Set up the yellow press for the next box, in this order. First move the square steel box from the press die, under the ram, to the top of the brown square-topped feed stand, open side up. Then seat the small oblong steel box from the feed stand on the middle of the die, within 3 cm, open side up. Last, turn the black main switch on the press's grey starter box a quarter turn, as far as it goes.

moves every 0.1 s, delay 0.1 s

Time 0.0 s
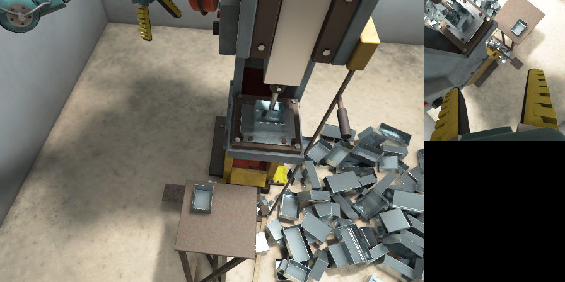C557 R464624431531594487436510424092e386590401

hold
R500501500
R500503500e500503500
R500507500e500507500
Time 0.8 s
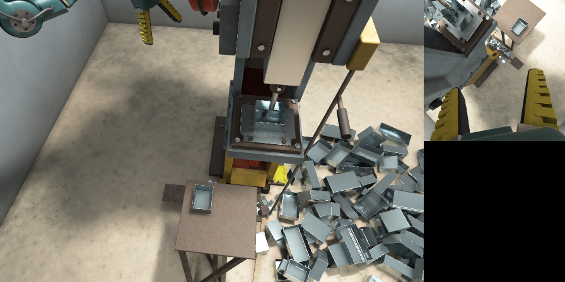C557 R464627431531594487436510424092e386594401

R500522500e500521500
R500525500e499522499
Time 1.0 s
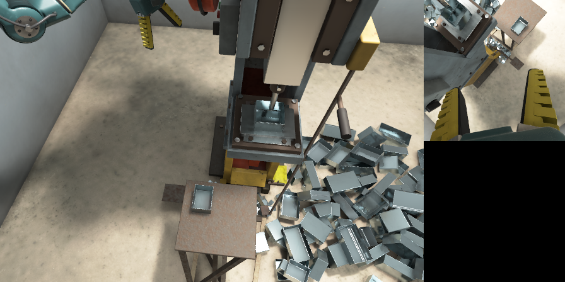C557 R464632431531594487436510424092e386598401

R500527500e499522499
R500523500e500521500
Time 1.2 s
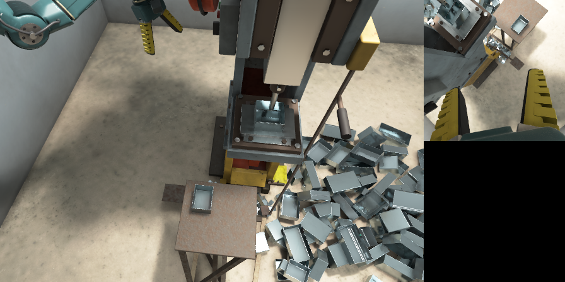C557 R464637431531594487436510424092e386603401

R500521500e500521500
R500520500e500521500
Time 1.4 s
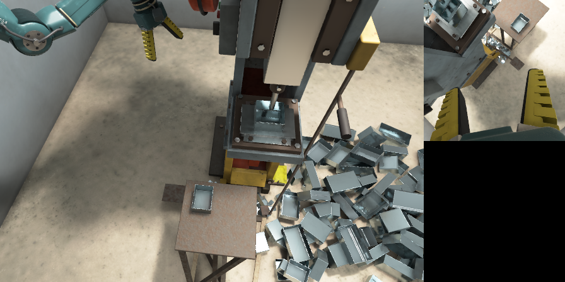C557 R464643431531594487436510424092e386607401

R500521500e500521500
R500521500e500521500
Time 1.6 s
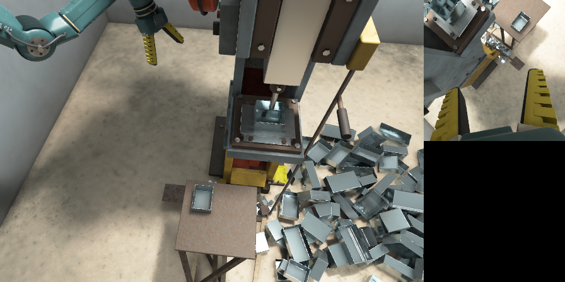C557 R464647431531594487436510424092e386612401

R500520500e500521500
R500521500e500521500
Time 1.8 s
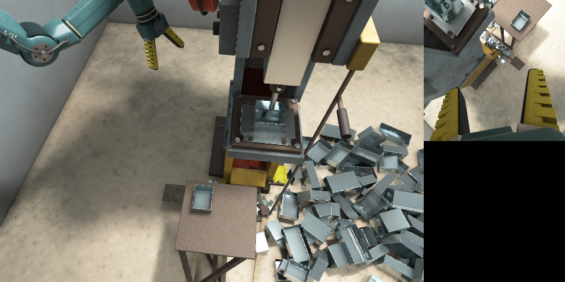C557 R464652431531594487436510424092e386616401

R500520500e500521500
R500521500e500521500
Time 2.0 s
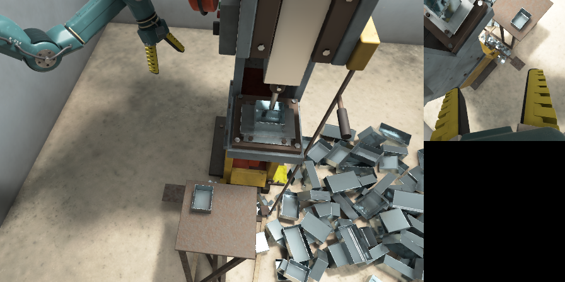C557 R464656431531594487436510424092e386621401

R500520500e500521500
R500520500e500521500
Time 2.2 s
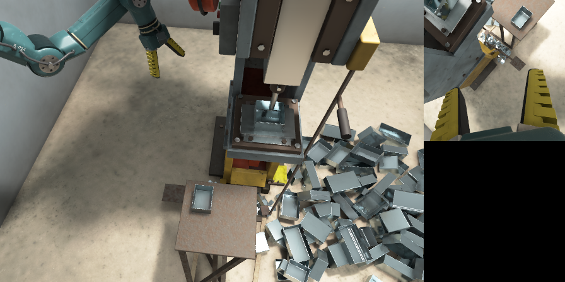C557 R464659431531594487436510424092e386625401

R500521500e500521500
R500522500e500521500
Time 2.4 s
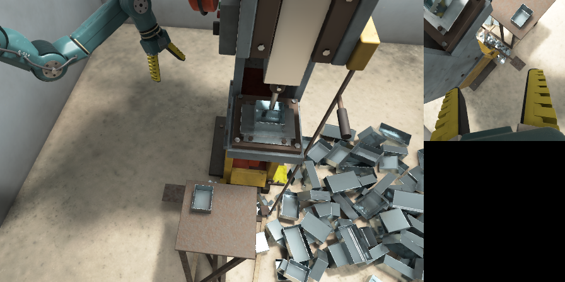C557 R464664431531594487436510424092e386630401

R500521500e500521500
R500520500e500521500
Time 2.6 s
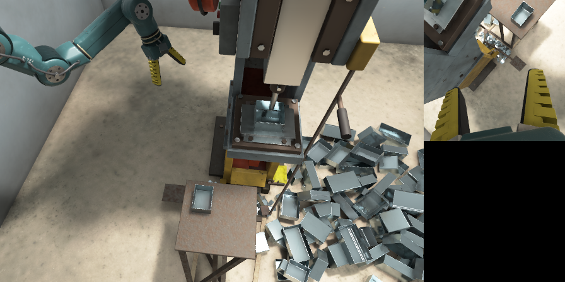C557 R464668431531594487436510424092e386634401

R500520500e500521500
R500522500e500521500
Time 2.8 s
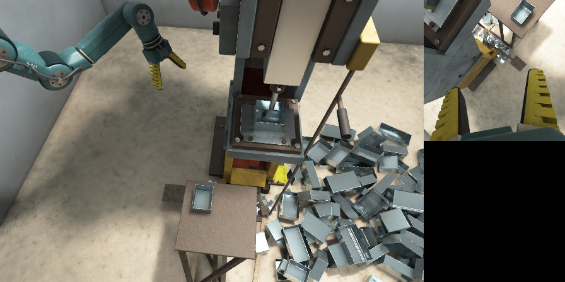C557 R464673431531594487436510424092e386639401

R500521500e500521500
R500520500e500521500
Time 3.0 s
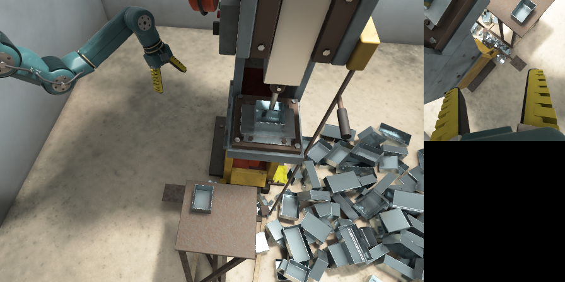C557 R464679431531594487436510424092e386643401

R500519500e500521500
R500522500e500521500
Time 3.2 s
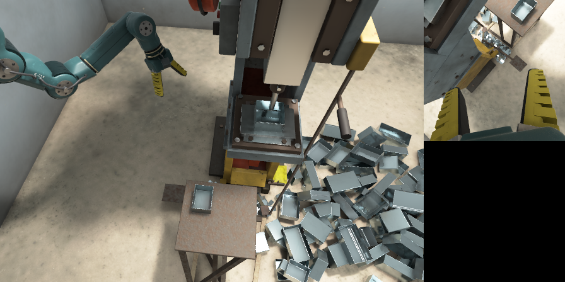C557 R464683431531594487436510424092e386648401

R500521500e500521500
R500521500e500521500
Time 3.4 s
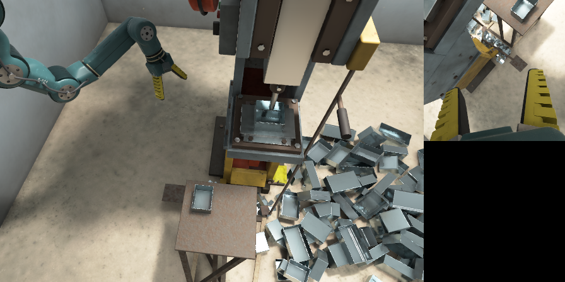C557 R464686431531594487436510424092e386652401

R500520500e500520500
R500521500e500520500
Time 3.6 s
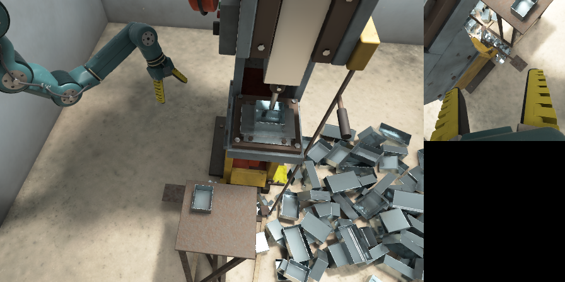C557 R464692431531594487436510424092e386657401

R500520500e500520500
R500519500e500520500
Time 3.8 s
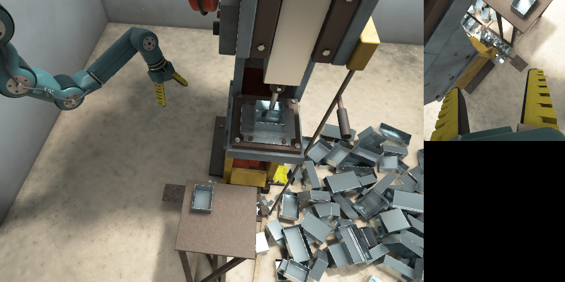C557 R464695431531594487436510424092e386661401

R500519500e500520500
R500521500e500520500
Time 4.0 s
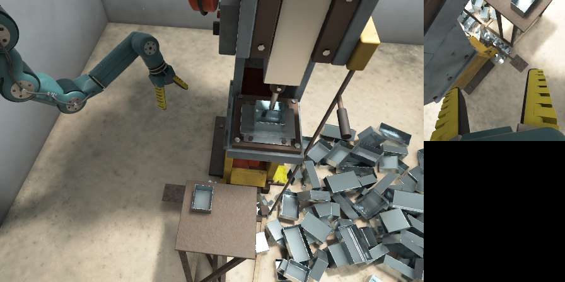C557 R464700431531594487436510424092e386665401

R500521500e500520500
R500520500e500520500
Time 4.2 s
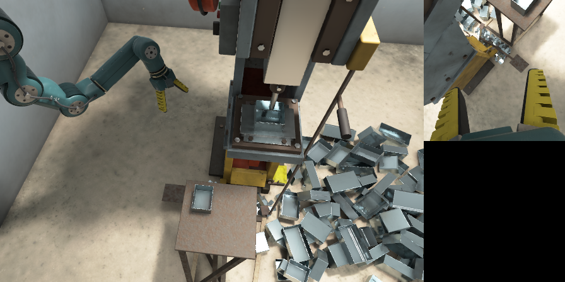C557 R464705431531594487436510424092e386669401

R500519500e500520500
R500519500e500520500
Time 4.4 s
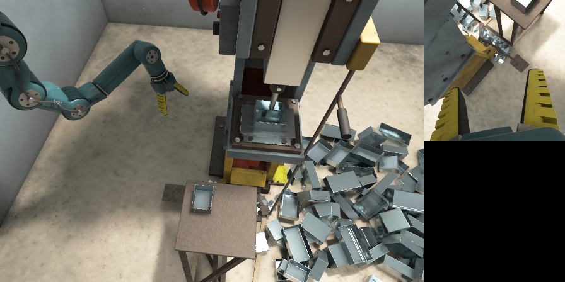C557 R464709431531594487436510424092e386674401

R500520500e500520500
R500520500e500520500
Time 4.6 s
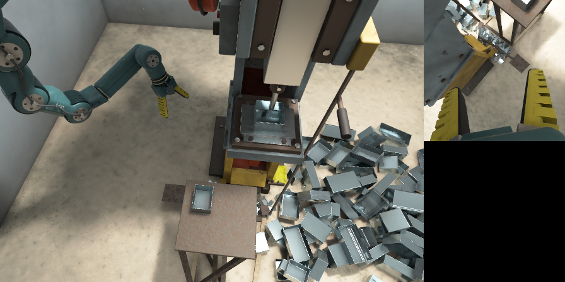C557 R464713431531594487436510424092e386678401

R500518500e500519500
R500515500e501518501
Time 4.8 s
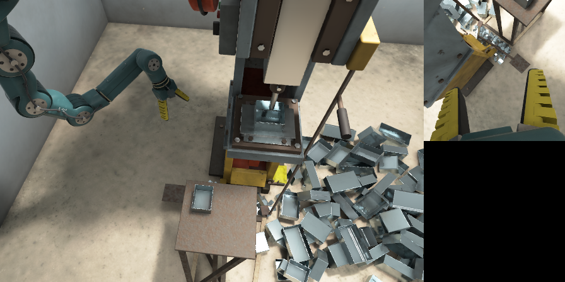C557 R464718431531594487436510424092e386682401

R500512500e501517501
R500509500e501512501
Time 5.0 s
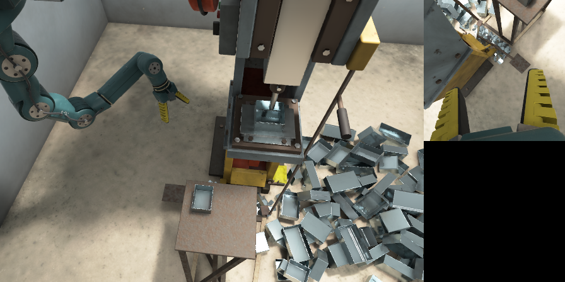C557 R464720431531594487436510424092e386686401

R500506500e501507500
hold
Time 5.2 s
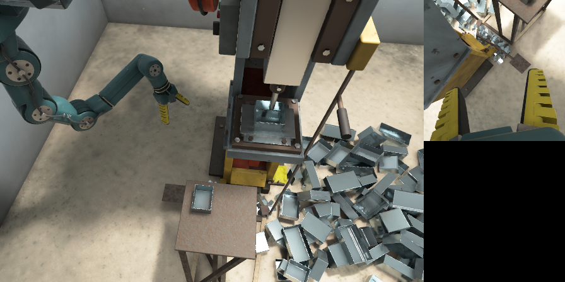C557 R464723431531594487436510424092e386689401

hold
hold
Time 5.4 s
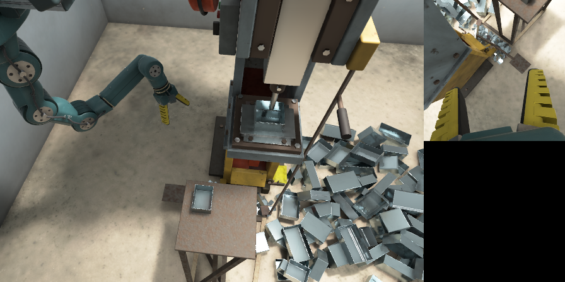C557 R464723431531594487436510424092e386690401

R500503500
R500508500e500507500
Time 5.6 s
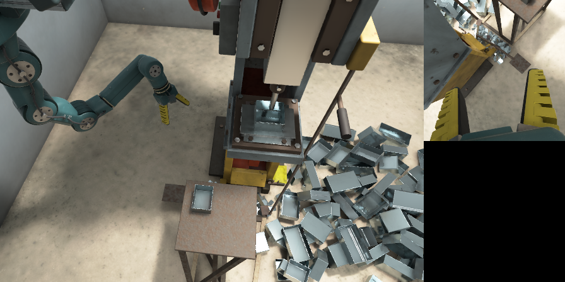C557 R464724431531594487436510424092e386690401

R500514500e500515500
R500521500e500520500
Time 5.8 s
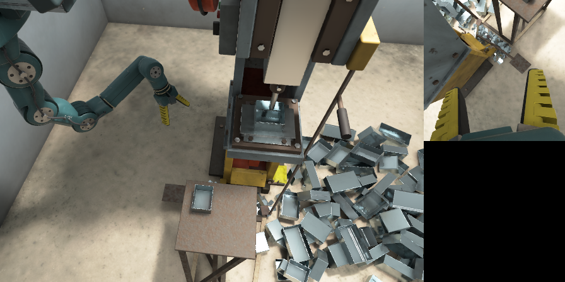C557 R464726431531594487436510424092e386691401

R500525500e499520499
R500524500e499519499
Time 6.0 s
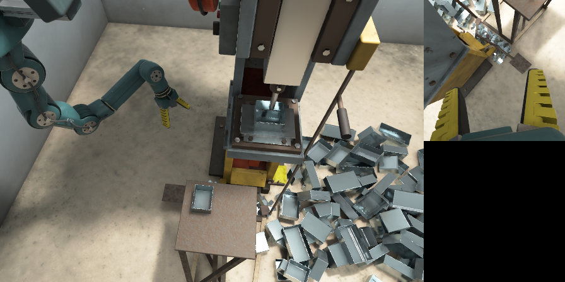C557 R464731431531594487436510424092e386695401

R500520500e500518500
R500517500e500518500
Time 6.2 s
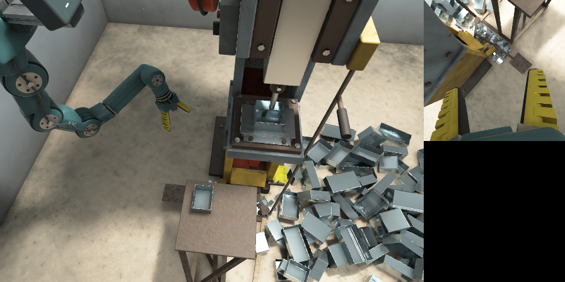C557 R464736431531594487436510424092e386699401

R500517500e500518500
R500519500e500518500
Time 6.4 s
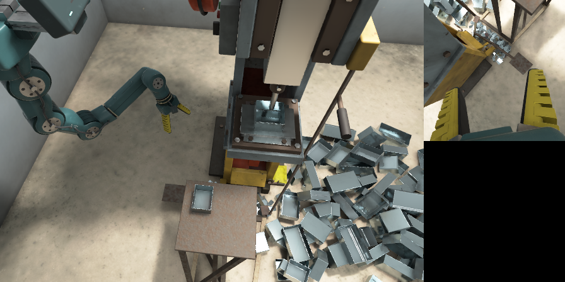C557 R464739431531594487436510424092e386703401

R500519500e500518500
R500517500e500518500
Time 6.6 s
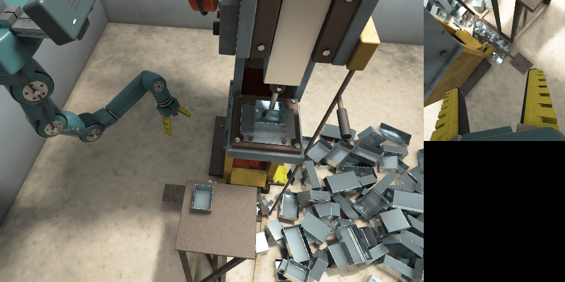C557 R464742431531594487436510424092e386707401

R500517500e500518500
R500518500e500518500
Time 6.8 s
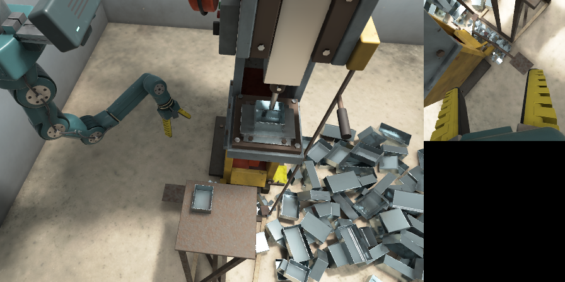C557 R464746431531594487436510424092e386711401

R500518500e500518500
R500517500e500518500
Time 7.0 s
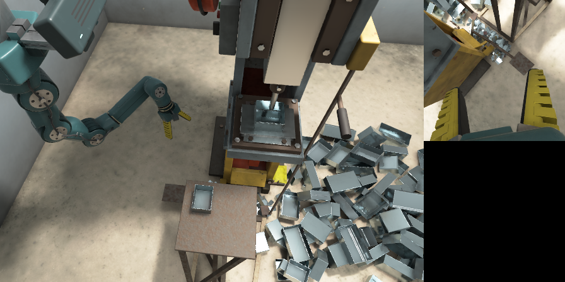C557 R464750431531594487436510424092e386714401

R500517500e500518500
R500515500e501518500
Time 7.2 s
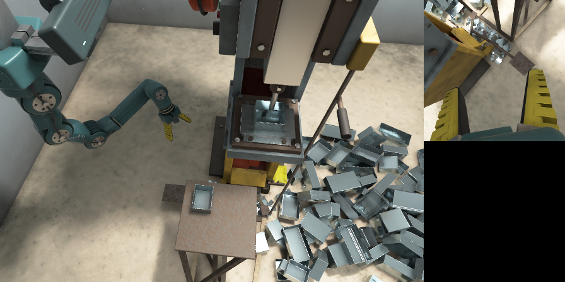C557 R464755431531594487436510424092e386718401

R500509500e501514501
R500502500
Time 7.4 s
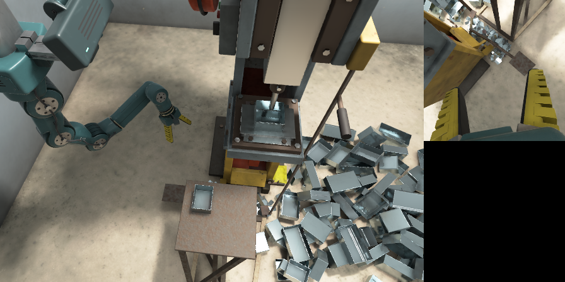C557 R464758431531594487436510424092e386722401

hold
hold
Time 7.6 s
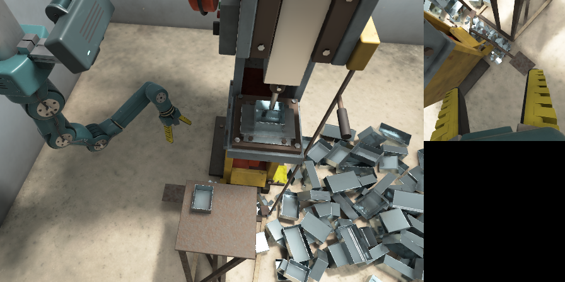C557 R464758431531594487436510424092e386724401

hold
R500500499500501500500
R501493497502506497500
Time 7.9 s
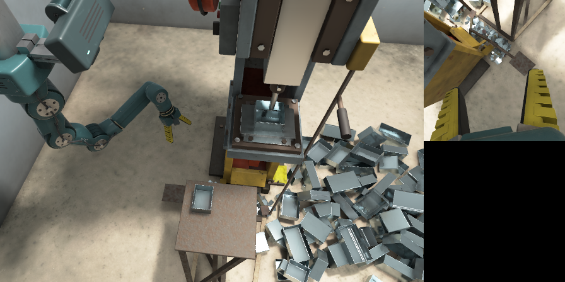C557 R464757431531594487436510424092e386724401

R503485494505511494494
R505478491508517492500
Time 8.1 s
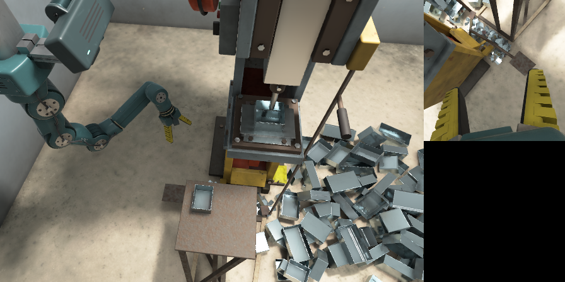C557 R465756431532594487433512426092e386724401

R508473488510521491490
R511470487512523490500
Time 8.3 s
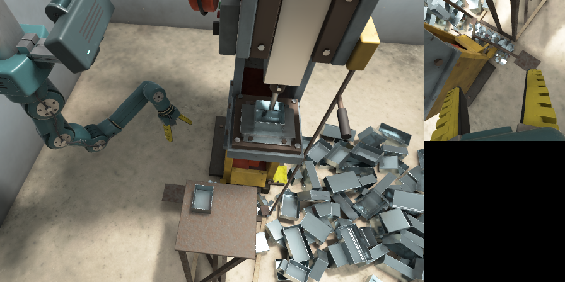C557 R466752429536593488426520436086e385724400

R514468487513525490495
R517468486513525491500
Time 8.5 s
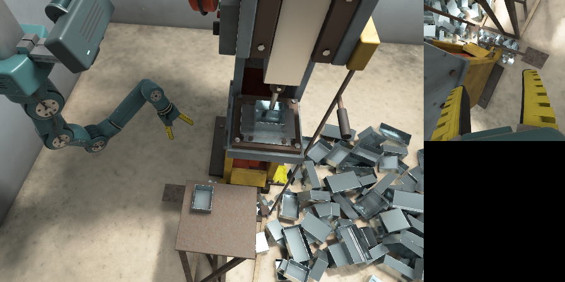C557 R467747427539591489420528447082e385723400

R520468487514525491494
R523468487514525492500
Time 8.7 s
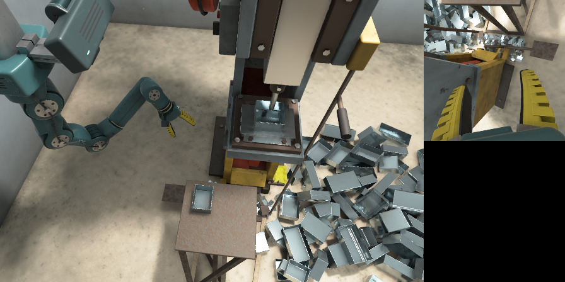C557 R471738423545589491413541471077e387722400

R524468487515525492494
R526468487515525493500
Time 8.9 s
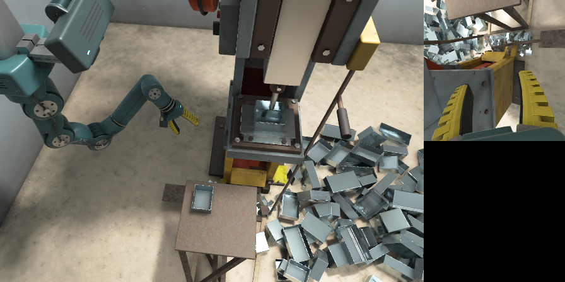C557 R476732421549587492413548492072e390721401

R527469486516524493494
R529469486516524493500
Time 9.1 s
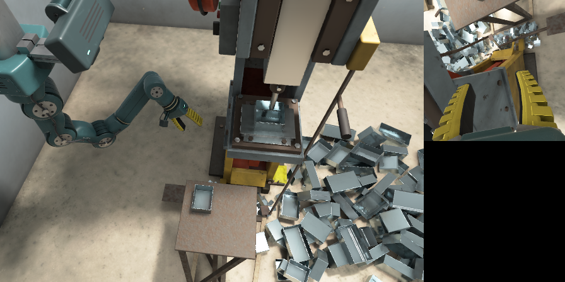C557 R480726419551586492415552509067e395719403

R531469487516524494493
R533469487517524495500
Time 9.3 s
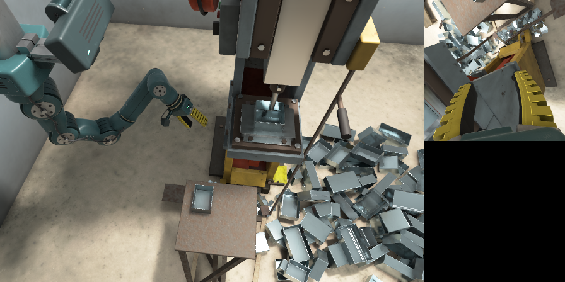C557 R488718415554584493423553535062e401717404

R534468487517524495493
R535469487517524495500
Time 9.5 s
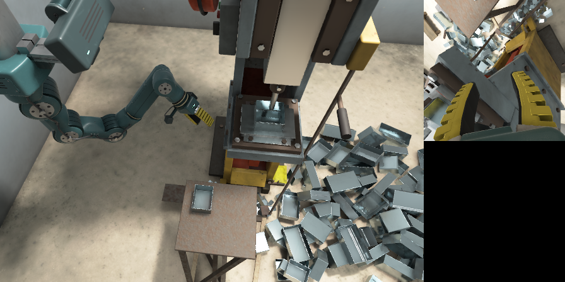C557 R495711412556583494433550554056e408713406

R536469487517524495494
R538470487518523495500
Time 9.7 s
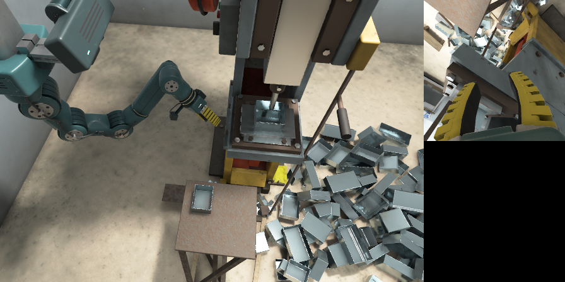C557 R502705409557582494445544571050e415708406

R539470487518523495493
R539470487518524496500
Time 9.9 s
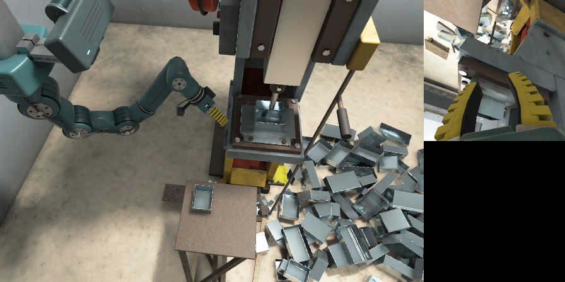C557 R508700407559581494457537582045e422702406

R539470488518523496494
R537473489516521496500
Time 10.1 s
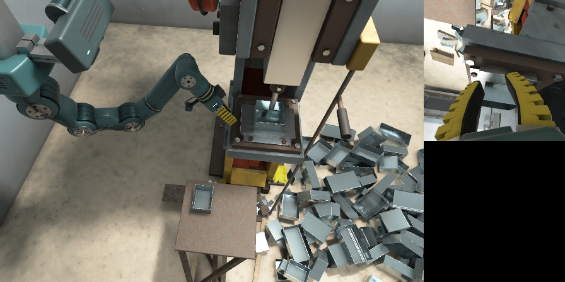C557 R519692404560580495477524595039e429695406

R532477490514518497497
R523483493511513497500
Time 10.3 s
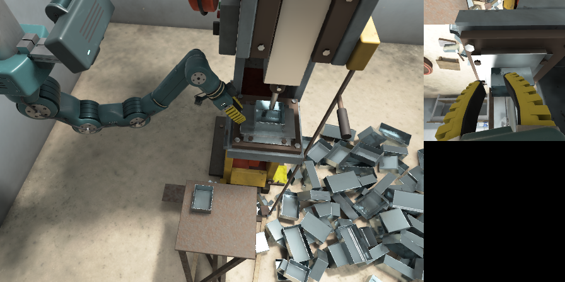C557 R527686401561579495493512599035e435688405

R516488496507509498500
R508495498503504499500
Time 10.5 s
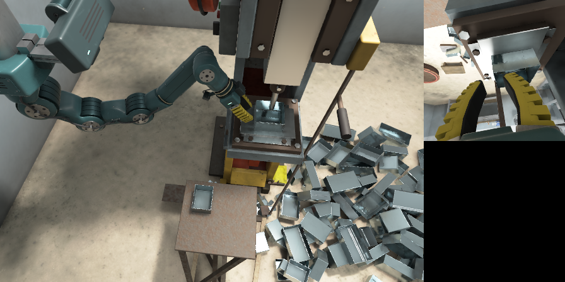C557 R532681400562579495504503600033e439683404

R503498500501501499500
hold
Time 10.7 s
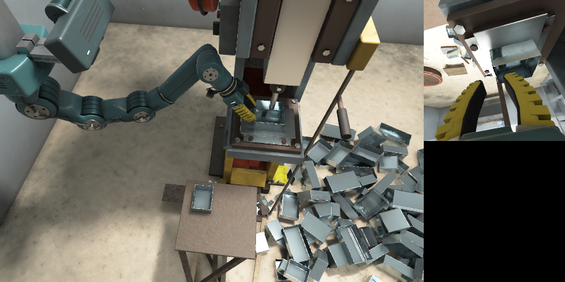C557 R535680399562579495508500600033e440680404

hold
hold
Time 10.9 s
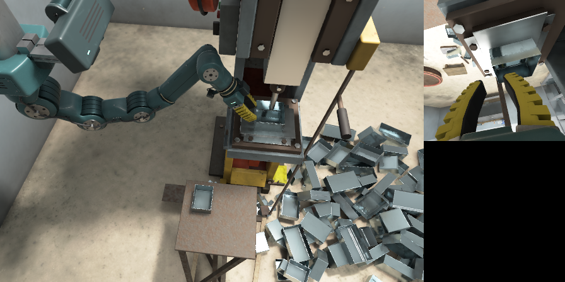C557 R535680399562578495508500600033e440681404

hold
R507508499
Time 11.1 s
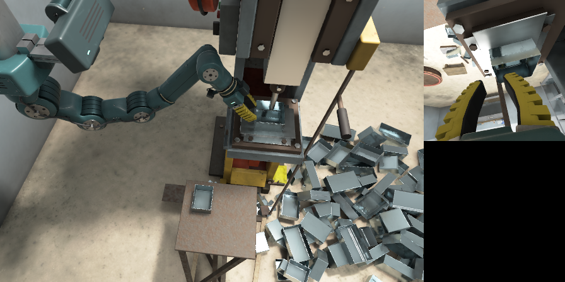C557 R535680399562578495508500600033e440681404

R516517499500501499500
R523524498
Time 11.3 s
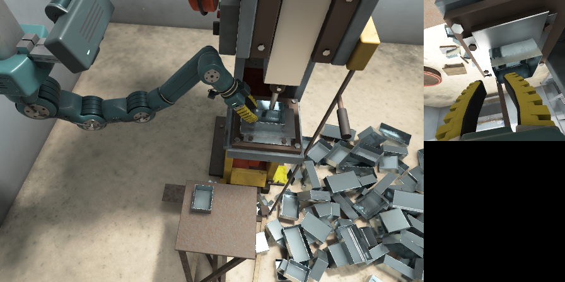C557 R537683399562578495508500600033e440681404

R525527498500501498500
R524526498
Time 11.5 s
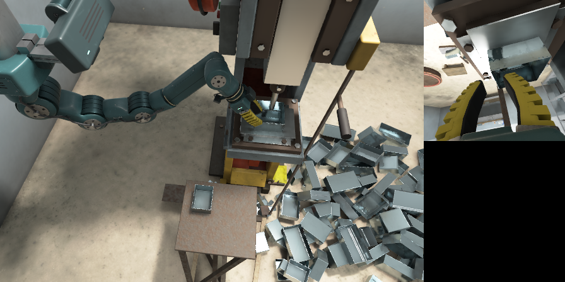C557 R542688399562578494509500600033e441681404

R520523498
R516519498
